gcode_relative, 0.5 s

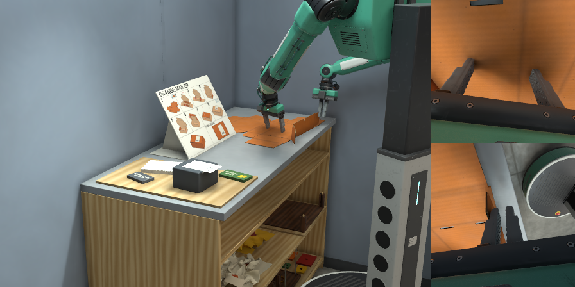R 571 -279 55, -8 22 -97, -93 -37 0, 9. L 633 -40 17, 3 -26 -96, 99 13 0, 83. Base. Camera -1298 1627 730, 79 -54 -30, -57 -82 0

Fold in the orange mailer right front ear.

T1 G91 G1 X13.8 Y27.9 Z0.1 A0.3 B0.0 C0.1 S43.6
T2 G91 G1 X0.0 Y0.0 Z0.0 A0.0 B0.0 C0.0 S84.0
